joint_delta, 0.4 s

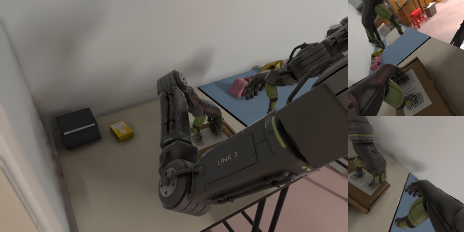R joints 71 21 -94 126 28 -104 102, 388 -19 164, 10 -1 -100, 99 -5 10, 75, tips 15 2 124, 21 92 125, 4 92 125, -13 93 122, -27 93 108. L joints 32 27 -31 90 73 -88 -64, 443 128 76, 1 -1 -100, 10 100 -1, 40, tips 16 -20 124, 21 -76 125, 4 -75 125, -13 -76 122, -28 -79 109. Torso joints 439. Base. Camera -68 534 616, 71 -40 -59, -51 -86 -3

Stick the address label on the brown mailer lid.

R500500500498500501499501t500500500i500500500m499500500r500500500l500501499 L495499500489501506488515t498510501i500496501m500493501r500496500l500497500 B500500500
